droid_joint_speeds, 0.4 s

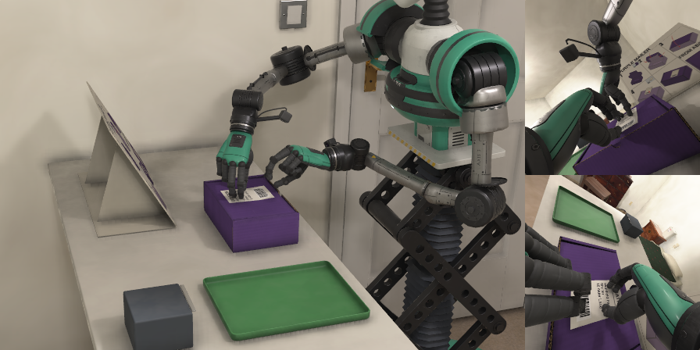R joints 68 34 -75 94 68 -53 -1, 516 -5 94, 1 0 -100, 54 84 1, 31, tips 15 24 124, 24 70 125, 6 69 125, -10 41 64, -21 39 58. L joints -1 14 -53 117 -75 -58 73, 429 -8 112, 77 2 -64, -64 -1 -77, 18, tips 15 -30 124, 23 -63 126, 6 -63 125, -10 -40 66, -21 -39 60. Torso joints 284. Base. Camera 1052 1803 900, -29 -88 -38, -95 30 2

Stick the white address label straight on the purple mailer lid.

[0.02, 0.09, 0.05, 0.14, 0.33, -0.10, -0.48, 0.57, 0.000, -0.008, 0.000, 0.000, 0.007, -0.002, 0.000, 0.007, -0.002, 0.000, -0.003, 0.005, 0.000, 0.000, 0.003, -0.32, 0.37, 0.04, 0.52, -0.05, -0.11, -0.03, 0.75, 0.000, 0.000, 0.000, 0.000, 0.000, 0.000, 0.000, 0.000, 0.000, 0.000, 0.000, 0.000, 0.000, 0.000, 0.000, 0.000, 0.000, 0.000, 0.000]
